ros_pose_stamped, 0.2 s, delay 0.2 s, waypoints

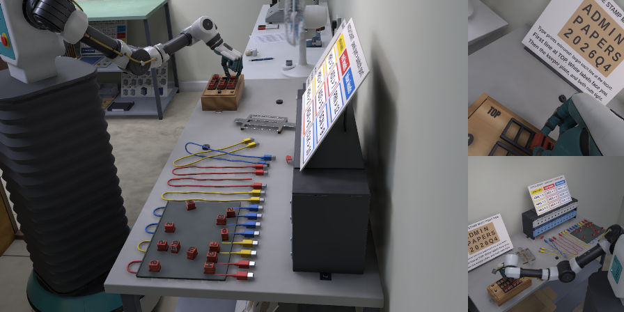R 634 -286 933, -2 2 -100, 60 -80 -3, 7, tips 15 31 124, 15 61 125, 7 45 62, -10 43 56, -22 42 51. Base. Camera -625 -1615 1570, 60 64 -48, 71 -70 -7
pose: {position: {x: 0.6341, y: -0.2856, z: 0.9328}, orientation: {x: -0.949, y: -0.314, z: 0.004, w: 0.013}}
gripper: {position: 0.0071}
thumb: {thumb_x: 0.0152, thumb_y: 0.0310, thumb_z: 0.1241}
index: {index_x: 0.0155, index_y: 0.0613, index_z: 0.1248}
middle: {middle_x: 0.0069, middle_y: 0.0450, middle_z: 0.0623}
ring: {ring_x: -0.0098, ring_y: 0.0428, ring_z: 0.0558}
little: {little_x: -0.0219, little_y: 0.0420, little_z: 0.0510}
base: {forward: 0.0000, left: 0.0000, turn_left: 0.000}

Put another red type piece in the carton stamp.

pose: {position: {x: 0.6344, y: -0.2850, z: 0.9256}, orientation: {x: -0.948, y: -0.318, z: 0.004, w: 0.012}}
gripper: {position: 0.0000}
thumb: {thumb_x: 0.0160, thumb_y: 0.0381, thumb_z: 0.1224}
index: {index_x: 0.0162, index_y: 0.0551, index_z: 0.1229}
middle: {middle_x: 0.0069, middle_y: 0.0450, middle_z: 0.0622}
ring: {ring_x: -0.0099, ring_y: 0.0422, ring_z: 0.0559}
little: {little_x: -0.0212, little_y: 0.0412, little_z: 0.0508}
base: {forward: 0.0000, left: 0.0001, turn_left: 0.001}
